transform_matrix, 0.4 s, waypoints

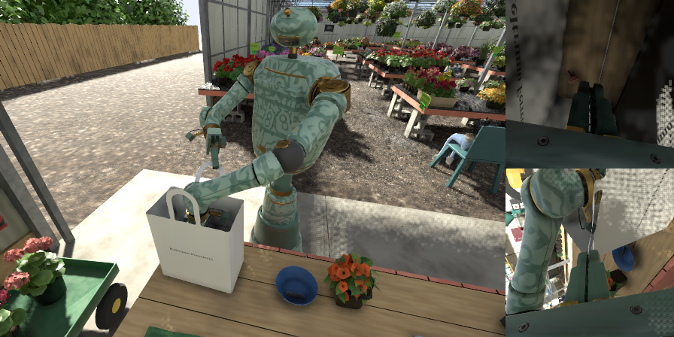R 424 117 359, 31 79 -53, -8 -53 -85, 1. L 539 203 136, 1 -10 -99, 75 66 -6, 4. Camera 702 766 777, -47 -71 -52, -84 54 3
right matrix: 0.948 -0.084 0.308 0.424 -0.304 -0.528 0.793 0.117 0.097 -0.845 -0.526 0.359; gripper: 0.001
left matrix: -0.666 0.745 0.012 0.539 0.741 0.664 -0.104 0.203 -0.085 -0.060 -0.995 0.136; gripper: 0.004

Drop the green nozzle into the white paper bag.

right matrix: 0.948 -0.083 0.308 0.424 -0.304 -0.528 0.793 0.117 0.096 -0.845 -0.525 0.359; gripper: 0.000
left matrix: -0.662 0.750 0.001 0.538 0.747 0.660 -0.076 0.210 -0.058 -0.049 -0.997 0.087; gripper: 0.022
